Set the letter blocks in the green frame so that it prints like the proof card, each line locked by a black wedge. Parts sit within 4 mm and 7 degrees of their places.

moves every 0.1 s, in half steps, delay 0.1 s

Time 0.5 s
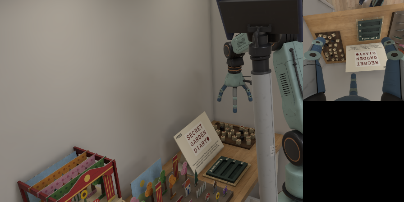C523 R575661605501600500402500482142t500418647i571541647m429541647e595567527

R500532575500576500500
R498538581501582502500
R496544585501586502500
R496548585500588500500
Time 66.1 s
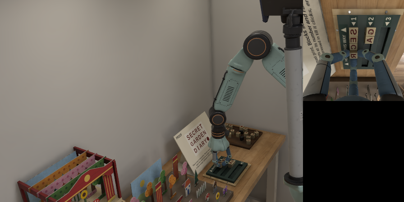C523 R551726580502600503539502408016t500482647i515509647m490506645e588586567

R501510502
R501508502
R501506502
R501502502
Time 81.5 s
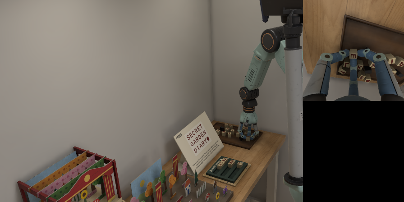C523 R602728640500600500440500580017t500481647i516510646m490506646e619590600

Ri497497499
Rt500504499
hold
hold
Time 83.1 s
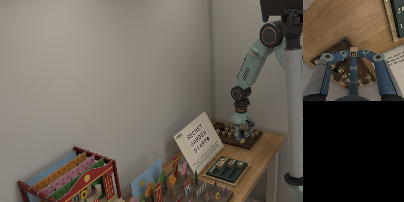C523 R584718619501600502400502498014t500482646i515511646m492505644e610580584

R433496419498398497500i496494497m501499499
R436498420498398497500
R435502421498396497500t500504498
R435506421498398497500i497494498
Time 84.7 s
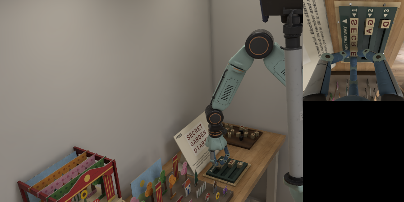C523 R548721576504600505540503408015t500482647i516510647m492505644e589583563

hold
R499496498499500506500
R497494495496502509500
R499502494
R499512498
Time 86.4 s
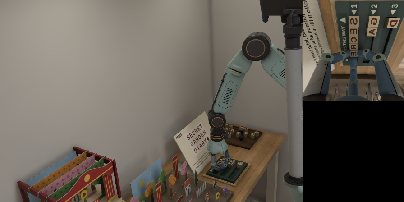C523 R548726576500600503539503408015t500482647i516510647m492505644e587586565

Rt500502499i498496498
Rt500501500i499499500
Rt500499500i501501500m499501500
Rt500497500i503502500m497502500
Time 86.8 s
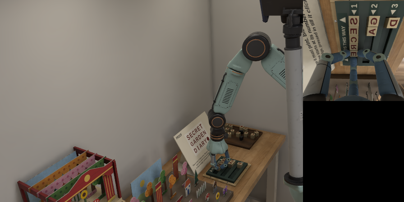C523 R548726576500600503539503408015t500482647i516511647m492505644e587586565

Rt500496500i503501500m496502500
Ri503501500
Rt500499500i501499500m494503501
Ri500499500m494503502
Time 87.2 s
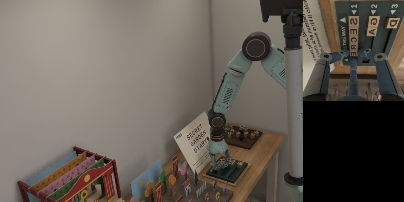C523 R548726576500600503539503408023t500478647i519512647m488507644e587586565

R500496500m495503502
R500480500m496502501
R504466502500502500500
R517472520500518500500m498501500
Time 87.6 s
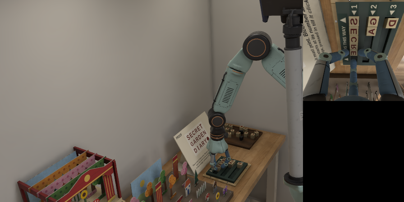C523 R548723576500600503539503408027t500478647i519511647m482510646e590583564

R532486541498538501500
R549492564498558501500
R558490582498572501500
R561492594498584501500
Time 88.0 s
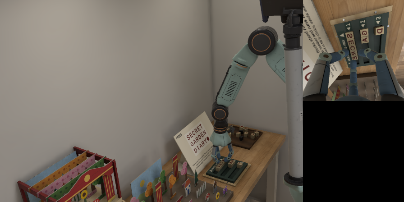C523 R556720586499600502507502400028t500478647i519511647m481511646e597580571

R561492603500590500500
R556494606500590500500
R552496611500592500500
R544498614500592500500
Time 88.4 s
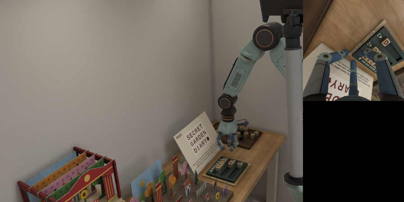C523 R569718608499600501443501418028t500478647i519511647m481511646e605581581

R539500617500592500500
R531504615500590500500
R526506615500590500500
R521506610500584500500
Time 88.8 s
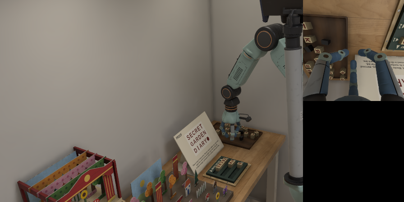C523 R577718633500600500404500473028t500478647i519511647m481511646e609587592

R515506597500572500500
R508506570500552500500
R505504546502534499500
R500502523502516499500
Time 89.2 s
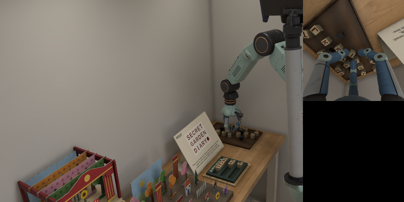C523 R580720652500600499402500520028t500478647i519511647m481511646e611594600

R501500509500506500500
hold
R500500500
hold
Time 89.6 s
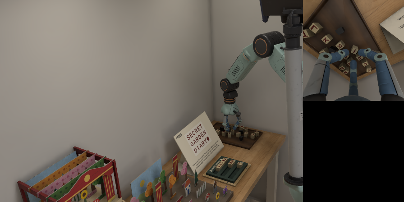C523 R580720654500600499403500525028t500478647i519511647m481511646e611595601

hold
hold
R500514500
R500530500
R500536500
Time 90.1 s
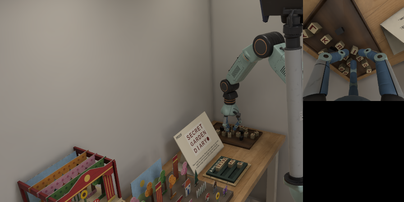C523 R580723654500600500403500525028t500478647i519511647m481511646e610597602

R500532500
R500524500
R500516500
R500508500
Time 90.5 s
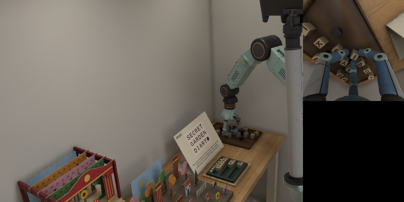C523 R580728654500600500403500525028t500478647i519511647m481511646e609600604

hold
hold
Rt500505500i496497500m504498500
hold
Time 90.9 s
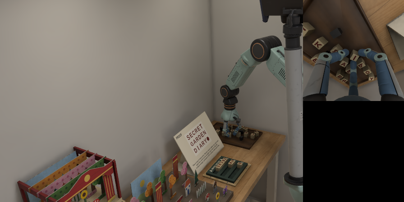C523 R580729654500600500403500525026t500479647i518511647m482510646e609600604

Rt500505500i495497500m504498500
Rt500505500i499500500m500501500
Rt500505500i500500499
Rt500505500
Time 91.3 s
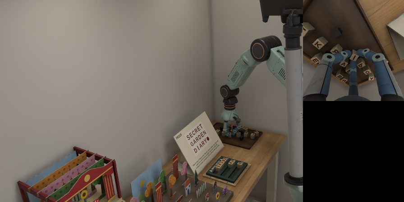C523 R580728654500600500403500525020t500486647i517509647m482510647e609600604

Rt500502499i494497498m505498499
Rt500502498i491495497m508496497
Rt500502498i492496497
Rm506497497
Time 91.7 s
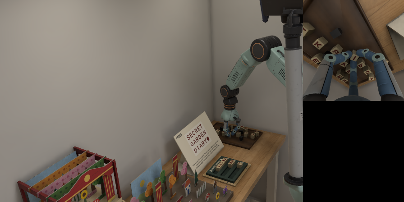C523 R580729654500600500403500525016t500487646i515507647m483509647e609600604

Ri494498498
hold
hold
R500490500
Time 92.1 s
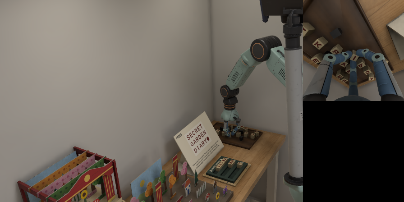C523 R580729654500600500403500525016t500488646i515508647m483509646e609600604

R500478500
R500466500
R499462494500504500500
R497472472500520500500
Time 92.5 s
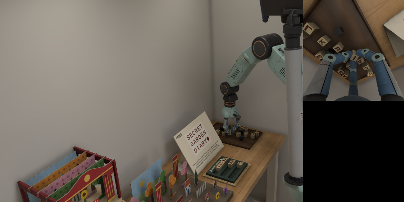C523 R580722653500600500403500526016t500488646i515508647m483509646e610596601

R494484445500542500500
R490488415500564500500
R488488390500582500500
R486490375500592500500
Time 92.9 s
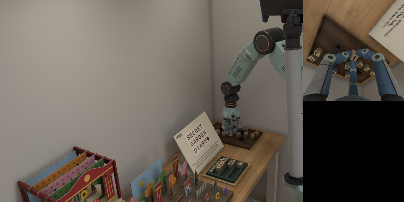C523 R578719636500600501424499565016t500488646i515508647m483509646e609587592

R485492368500598500500
R486496367498600501500t500502499i493497497
R486500367498600501500
R486504370498600501500
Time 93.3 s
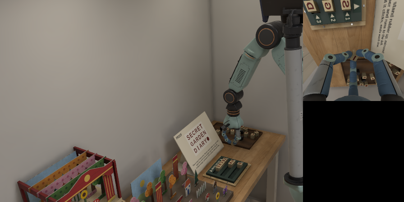C523 R575718608500600502487498599016t500487646i515507647m483509646e607579579

R485506373498596501500
R488508381498590501500
R488510392498582501500
R492510418498564501500
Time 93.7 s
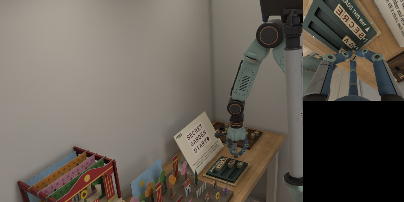C523 R572720582500600502551498586016t500487646i515507647m483509646e602576569

R494508445498542501500
R497504472498522501500
R500502488498510501500
hold
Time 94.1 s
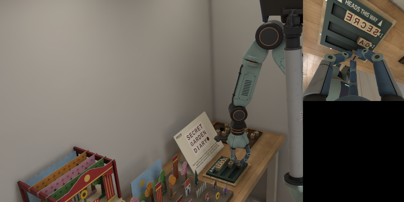C523 R571721574500600501567499574016t500487646i515507647m483509646e600576566

hold
hold
hold
hold
R498510501
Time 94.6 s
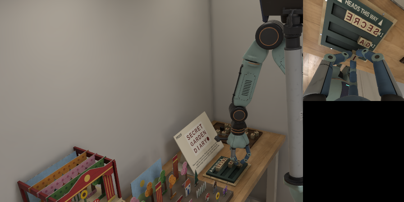C523 R571721574500600501567499574016t500487646i515507647m483509646e600576566

R499518503
R499518503501498502500t500502499i493497497m505497498
R501514502
R500512500
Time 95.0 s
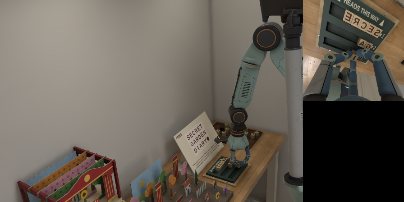C523 R571724575499600501567499574016t500487646i515507647m483508646e598579567

R498510501
R500510500
R503512501
R503510505
